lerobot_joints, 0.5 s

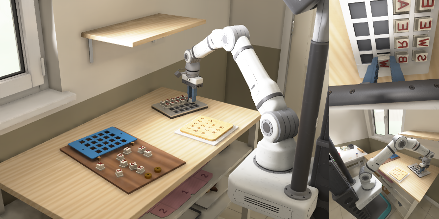R joints 29 45 76 0 58 -99, 623 -318 46, 0 0 -100, 94 -34 0, 22. Torso joints 405. Base. Camera -370 1370 834, 52 -76 -40, -82 -57 0
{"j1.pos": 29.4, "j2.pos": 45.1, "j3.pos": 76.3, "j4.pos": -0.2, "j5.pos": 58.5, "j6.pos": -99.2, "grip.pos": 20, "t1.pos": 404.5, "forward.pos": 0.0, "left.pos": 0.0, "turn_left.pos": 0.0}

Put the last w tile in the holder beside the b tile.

{"j1.pos": 29.4, "j2.pos": 46.2, "j3.pos": 76.8, "j4.pos": -0.2, "j5.pos": 56.9, "j6.pos": -99.3, "grip.pos": 0, "t1.pos": 404.5, "forward.pos": 0.0, "left.pos": 0.0, "turn_left.pos": 0.0}
